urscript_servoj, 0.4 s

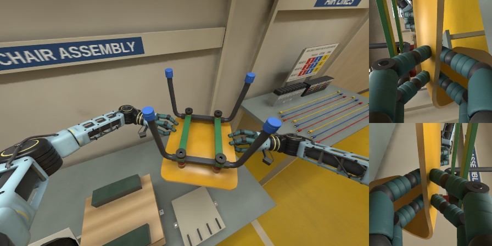R joints 81 68 -109 94 6 60 58, 467 -158 1099, 6 100 -7, -4 7 100, 0, tips 19 -11 131, 19 5 129, -19 6 130, -19 -10 130. L joints 66 47 -80 76 -20 67 77, 516 85 1102, -12 -98 -17, 11 16 -98, 1, tips 18 11 130, 19 -6 130, -19 -7 130, -19 11 130. Torso joints 798. Base. Camera 142 7 1501, 71 6 -70, 8 -100 0
servoj([1.4214, 1.1847, -1.9110, 1.6436, 0.1067, 1.0488, 1.0079]) # right
rq_move(255) # right
set_thumb([0.019, -0.011, 0.131]) # right
set_index([0.019, 0.005, 0.129]) # right
set_middle([-0.019, 0.006, 0.130]) # right
set_ring([-0.019, -0.010, 0.130]) # right
servoj([1.1569, 0.8216, -1.3912, 1.3187, -0.3490, 1.1780, 1.3385]) # left
rq_move(254) # left
set_thumb([0.018, 0.011, 0.130]) # left
set_index([0.019, -0.006, 0.130]) # left
set_middle([-0.019, -0.007, 0.130]) # left
set_ring([-0.019, 0.011, 0.130]) # left
set_torso([0.798])
set_base([0.000, 0.000, 0.0000])

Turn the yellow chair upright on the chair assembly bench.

servoj([1.4306, 1.1968, -1.9132, 1.6649, 0.0983, 1.0387, 1.0201]) # right
set_thumb([0.019, 0.017, 0.114]) # right
set_index([0.019, -0.027, 0.106]) # right
set_middle([-0.019, -0.030, 0.102]) # right
set_ring([-0.019, 0.027, 0.102]) # right
servoj([1.1616, 0.8385, -1.3933, 1.3402, -0.3524, 1.1747, 1.3495]) # left
rq_move(255) # left
set_thumb([0.018, -0.016, 0.113]) # left
set_index([0.019, 0.023, 0.110]) # left
set_middle([-0.019, 0.027, 0.107]) # left
set_ring([-0.019, -0.030, 0.093]) # left
set_base([0.049, -0.034, -0.1601])
